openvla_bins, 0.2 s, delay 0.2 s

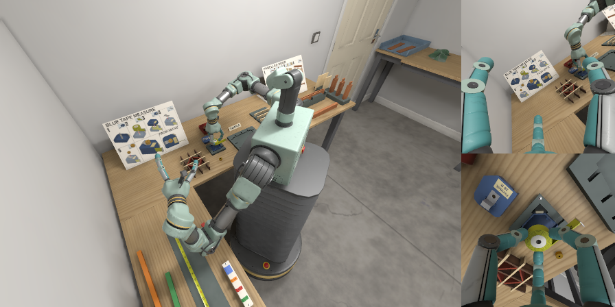R -101 -86 1329, 4 69 73, 72 48 -49, 40, tips 0 -27 147, 24 14 146, -25 15 146. L -215 55 792, -25 -65 72, 97 -23 13, 142, tips 0 82 147, 71 -41 147, -71 -41 147. Base. Camera 979, -3 -69 -73

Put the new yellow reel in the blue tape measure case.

128 131 131 128 128 128 45 128 128 128 127 129 129 128 127 128 128 128 128 128 128 128 255 128 128 128 128 128 128 128 128 128 128 128 128
